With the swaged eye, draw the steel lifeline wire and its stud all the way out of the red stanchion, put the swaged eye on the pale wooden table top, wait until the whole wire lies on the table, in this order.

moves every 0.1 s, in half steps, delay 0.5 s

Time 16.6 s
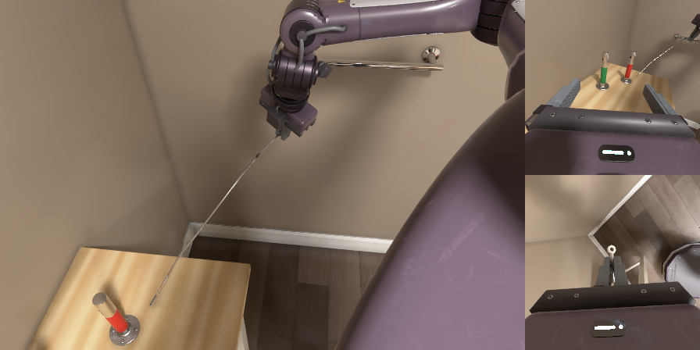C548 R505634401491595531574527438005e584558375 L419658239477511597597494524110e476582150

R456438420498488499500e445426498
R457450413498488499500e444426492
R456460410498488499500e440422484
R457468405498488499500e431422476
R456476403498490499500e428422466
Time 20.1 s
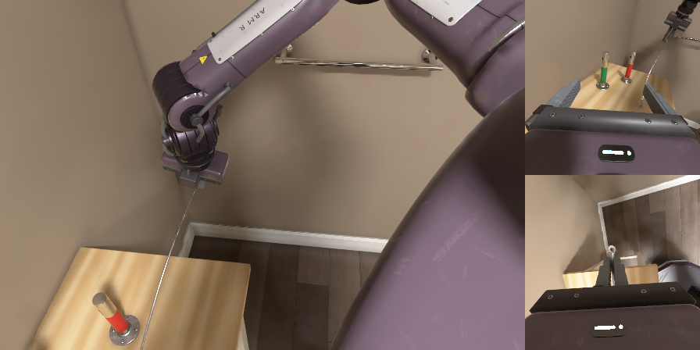C548 R464654377487593535596521480005e530544369 L419659239477511597597494524110e475582150

R491576447
R488552413498500503500
R484530395493500503500
R486518392492500501500
R487516395492500501500
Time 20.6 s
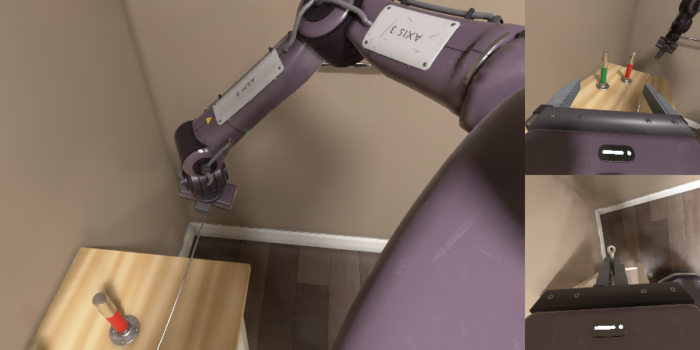C548 R464684380488590542596521482005e523564364 L419659239477511597597494524110e476582150

R490520404489500502500
R491522427489500502500
R495520452492500501500
R500512476494500501500
hold
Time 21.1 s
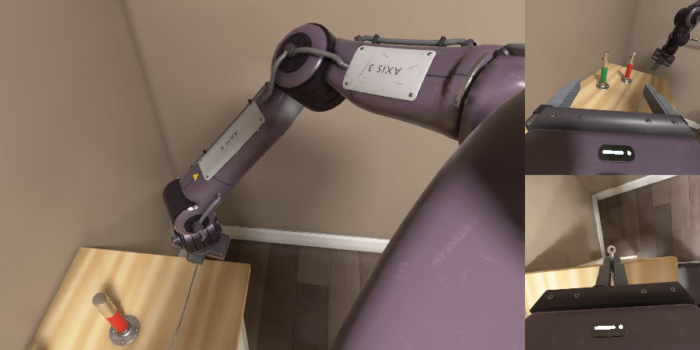C548 R460691355486592537596522481005e516573355 L419659238477511597597494524110e476582150

R503500500
hold
hold
hold
hold
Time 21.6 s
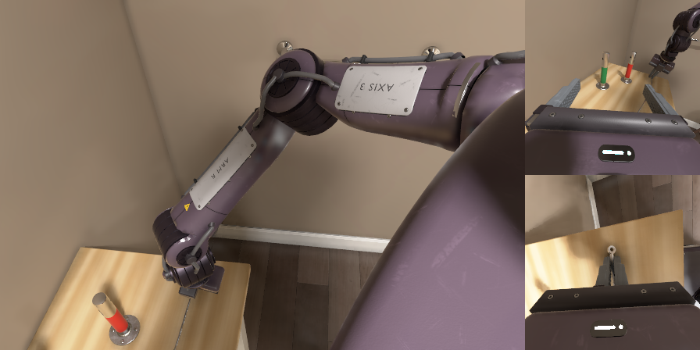C548 R458696343486594531595521479005e513577351 L419659239477511597597494524110e476582150

R502498501
hold
R502498501500500500519
R503498500
hold
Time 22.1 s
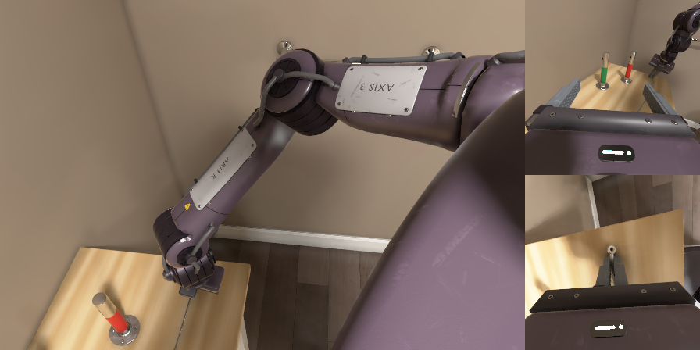C548 R458696343486594531595521479005e513577351 L419659239477511597597494524110e476582150

hold
hold
hold
R504498501500500500511
R504482501
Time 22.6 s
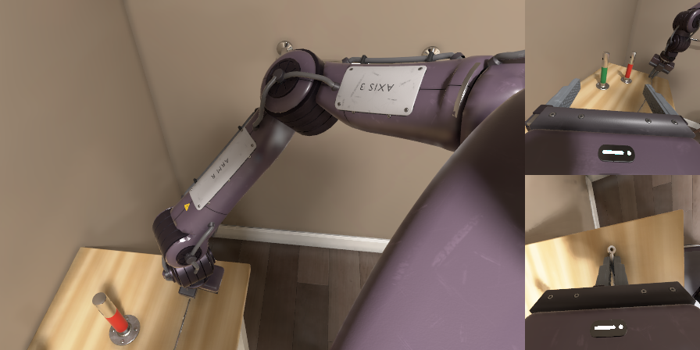C548 R458696343486594531595521479018e513577351 L419659239477511597597494524110e476582150

R506464499500500500522
R507436497
R512420494500500500531
R518412488
R526410481500500500530
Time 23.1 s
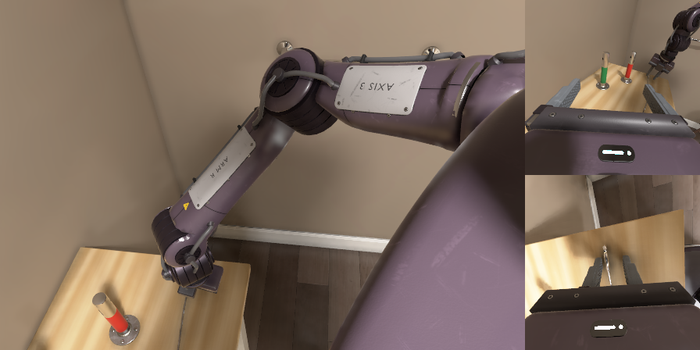C548 R459694343486594531596521479035e513576351 L419659239477511597597494524110e476582150

R529414479
R528422481500500500515
R522440486
R514458490
R508480496
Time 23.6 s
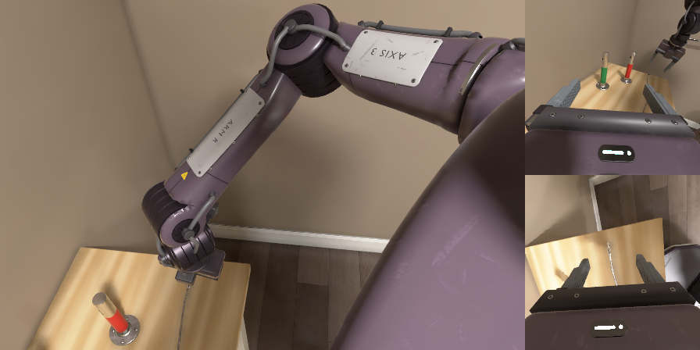C548 R462673340485594531595522479095e517563359 L419659239477511597597494524110e476582150

R504494498
hold
hold
hold
hold
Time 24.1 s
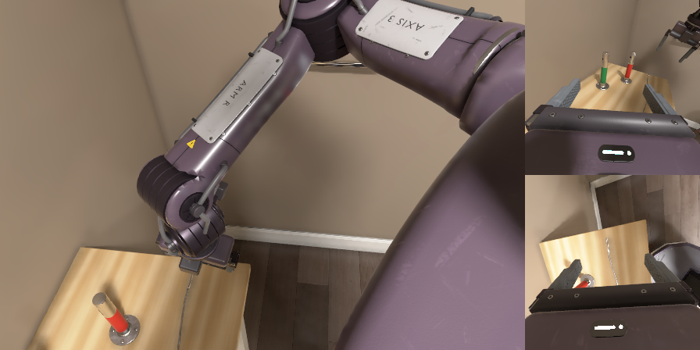C548 R466659337485594531595522479110e519555362 L419659239477511597597494524110e476582150

hold
hold
hold
hold
hold
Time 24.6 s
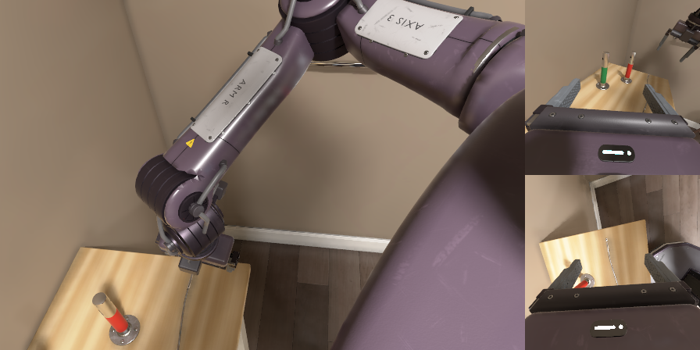C548 R466659337485594531595522479110e519555362 L419659239477511597597494524110e476582150

hold
hold
hold
hold
hold
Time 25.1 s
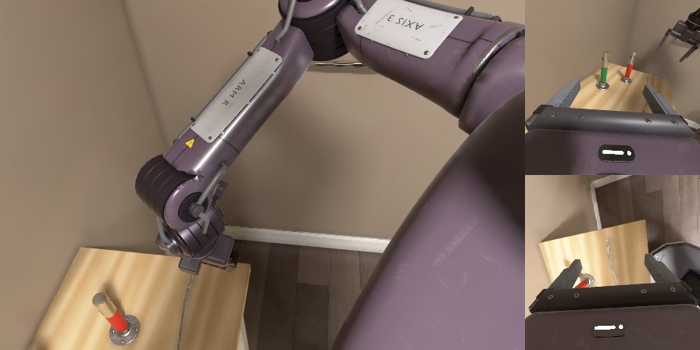C548 R466659337485594531595522479110e519555362 L419659239477511597597494524110e476582150

hold
hold
hold
hold
hold
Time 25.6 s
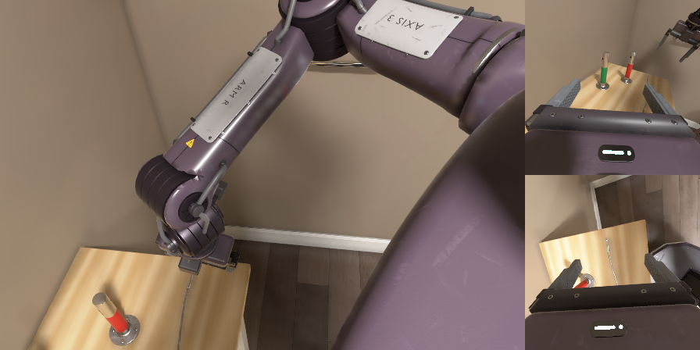C548 R466659337485594531595522479110e519555362 L419659239477511597597494524110e476582150

done
